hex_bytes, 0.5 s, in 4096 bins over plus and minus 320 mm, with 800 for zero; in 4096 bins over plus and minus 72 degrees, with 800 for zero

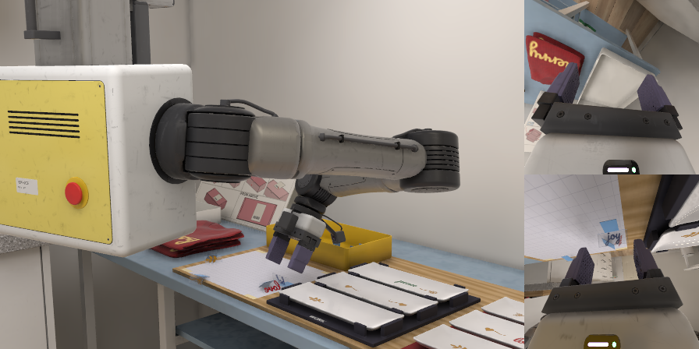R 43 414 1338, -41 87 -28, 59 2 -80, 64. L -444 239 1648, 0 100 0, -85 0 53, 94. Base. Camera 475, 0 17 99, 100 1 0

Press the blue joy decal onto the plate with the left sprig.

8308118817DC7FF7C1524800800800800800800000800800800
